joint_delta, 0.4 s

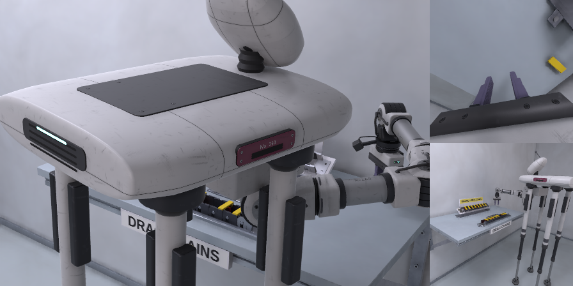R joints 44 95 -84 95 -85 96 -101, 775 28 911, 0 -1 -100, 48 88 -1, 38. Torso joints 581. Base. Camera -698 -808 1674, 65 67 -37, 73 -68 4

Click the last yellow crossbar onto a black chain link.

R323496486304481497139500 B500500500
